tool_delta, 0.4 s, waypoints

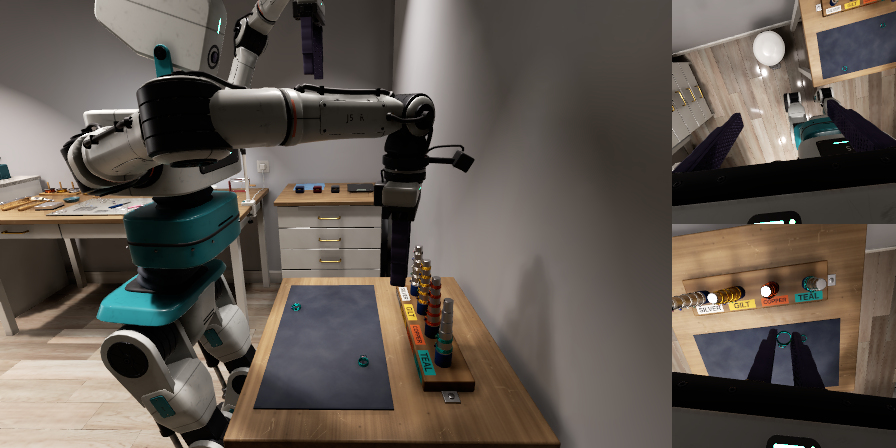R 103 268 530, -1 100 1, -29 1 -96, 21. L -55 -94 963, 0 100 0, -12 0 -99, 128. Base. Camera 420, -1 31 95, 100 2 0

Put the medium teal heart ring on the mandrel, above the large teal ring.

R581538494499501450479 L500500500500500500500 B500500500
